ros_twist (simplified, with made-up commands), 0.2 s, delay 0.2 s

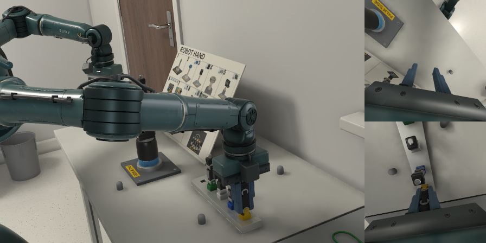R 471 -457 51, 1 -1 -100, 99 -16 1, 16. L 461 151 153, 0 0 -100, -35 94 0, 40. Base. Camera -57 -1090 567, 50 79 -36, 82 -56 -10

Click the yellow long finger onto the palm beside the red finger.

right_twist: {linear: {x: 0.000, y: 0.001, z: 0.129}, angular: {x: 0.00, y: 0.00, z: 0.00}}
right_gripper: {position: 0.007}
left_twist: {linear: {x: 0.000, y: 0.000, z: 0.000}, angular: {x: 0.00, y: 0.00, z: 0.00}}
left_gripper: {position: 0.040}
cmd_vel: {linear: {x: 0.000, y: 0.000}, angular: {z: 0.00}}
